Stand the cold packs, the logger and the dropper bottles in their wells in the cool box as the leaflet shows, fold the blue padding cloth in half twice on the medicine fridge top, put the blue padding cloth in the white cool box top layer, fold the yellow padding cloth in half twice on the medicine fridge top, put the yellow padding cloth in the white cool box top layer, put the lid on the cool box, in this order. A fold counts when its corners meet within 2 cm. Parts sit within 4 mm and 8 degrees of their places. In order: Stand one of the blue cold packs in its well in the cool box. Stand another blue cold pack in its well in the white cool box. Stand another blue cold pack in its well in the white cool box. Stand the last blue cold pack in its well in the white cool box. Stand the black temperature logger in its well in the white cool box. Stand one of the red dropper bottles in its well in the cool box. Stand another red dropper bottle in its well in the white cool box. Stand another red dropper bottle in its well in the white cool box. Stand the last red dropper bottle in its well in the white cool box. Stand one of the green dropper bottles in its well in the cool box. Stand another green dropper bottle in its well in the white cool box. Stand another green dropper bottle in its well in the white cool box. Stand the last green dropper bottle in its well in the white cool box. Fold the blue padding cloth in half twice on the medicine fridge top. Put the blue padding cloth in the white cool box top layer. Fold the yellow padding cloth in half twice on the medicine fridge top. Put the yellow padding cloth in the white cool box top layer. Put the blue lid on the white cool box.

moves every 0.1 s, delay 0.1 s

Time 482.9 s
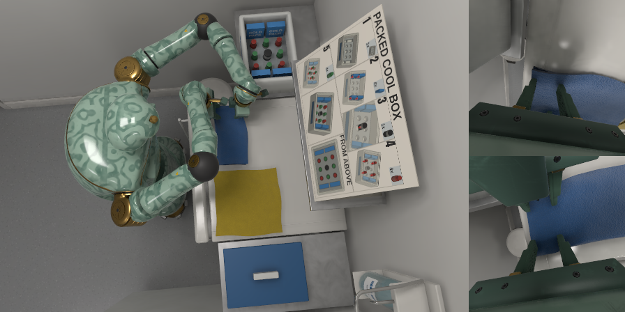C578 R480816359534594503509500400038e474739291 L499817361483599499510500400038e471765423

L499499499
hold
R499500500 L499500500
R499501500 L499501500
R500502500 L499502500
L499503500
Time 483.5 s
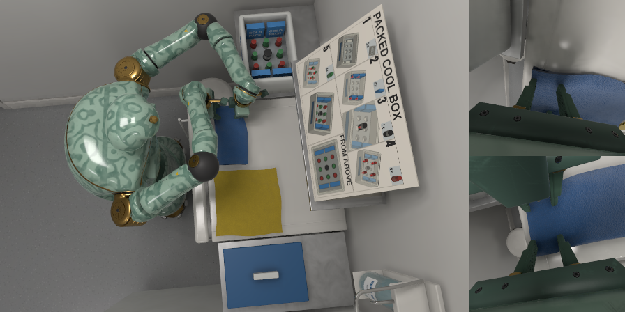C578 R480816359534594503509500400038e475739291 L499817361483599499510500400038e471766423

R501501500 L499503500
R500502500 L499502500
R500503500 L498502500
R500502500 L498503500
